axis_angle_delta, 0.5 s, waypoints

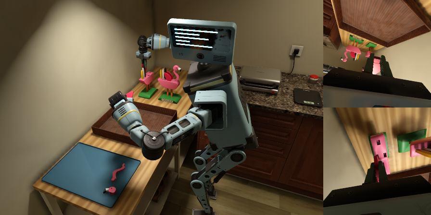R 599 -449 257, -1 -1 -100, -98 22 0, 9. L 519 168 292, 15 -75 -64, 98 19 1, 18. Base. Camera 45 1178 1010, 21 -80 -56, -97 -23 -3

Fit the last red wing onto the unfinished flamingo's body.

right position: -0.1 0.0 -1.5; rotation: 0.14 -0.07 -0.99 0.4; gripper: 0.0
left position: 0.0 0.0 0.0; gripper: 0.0
base: 0.0 0.0 0.0
